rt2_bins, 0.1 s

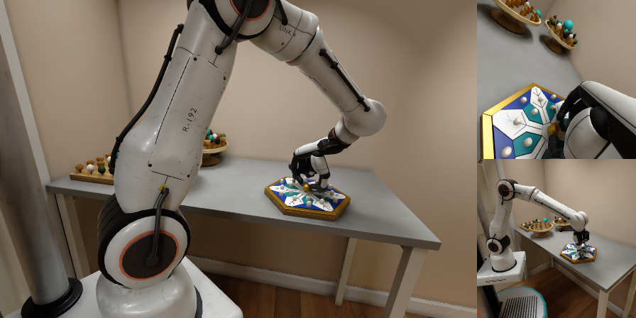R 604 3 43, 10 1 -99, 27 96 3, 18, tips 24 39 155, 24 94 157, 9 62 105, -14 57 94, -30 55 84. Base. Camera -46 -300 361, 68 66 -32, 70 -71 3

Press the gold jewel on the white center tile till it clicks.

0 128 127 131 131 135 128 234 128 130 128 128 126 128 128 128 128 128 128 128 128 128 128 128 128 128
